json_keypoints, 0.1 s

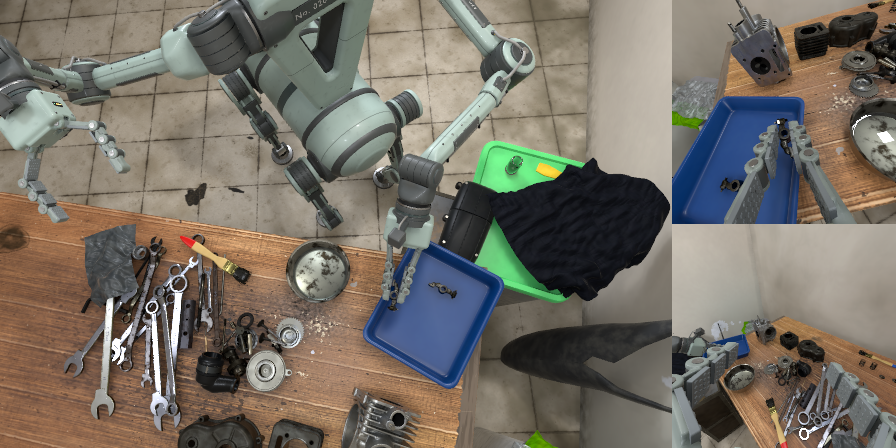R 297 -522 1096, 94 2 -34, -7 -97 -25, 116. L 641 -204 811, 52 -58 -63, -75 -67 0, 16. Camera 725 -317 1681, -29 11 -95, 57 82 -8
{"right": {"points": [183.8, -524.4, 1136.2, 301.1, -456.0, 1112.4, 292.1, -587.4, 1078.6]}, "left": {"points": [578.7, -134.7, 886.4, 627.3, -216.4, 811.0, 654.1, -192.4, 810.8]}}

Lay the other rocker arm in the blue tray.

{"right": {"points": [183.8, -524.4, 1136.1, 301.2, -456.0, 1112.3, 292.1, -587.4, 1078.4]}, "left": {"points": [620.7, -111.1, 884.1, 677.1, -186.0, 808.5, 692.7, -171.2, 808.5]}}
